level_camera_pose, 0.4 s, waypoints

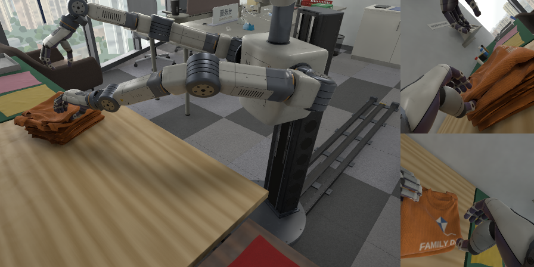R -534 359 1023, -5 100 1, -80 -3 -60, 46, tips 15 16 124, 21 77 125, 4 78 125, -13 78 122, -27 80 109. L -472 482 869, -62 78 8, 72 60 -35, 27, tips 15 -26 125, 21 -68 126, 4 -68 125, -12 -68 122, -28 -70 109. Base. Camera 1387, 0 55 84, 100 0 0
R367590506495600501420497440046t500500500i500500500m500500500r500500500l500500500 L382620467438578508572560465027t500500500i500500500m500500500r500500500l500500500 B500500500

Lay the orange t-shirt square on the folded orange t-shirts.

R367590506495600501420497440047l500499500 L388619465439579508572560464037t500505500i500495500m500495500r500495500l500495500
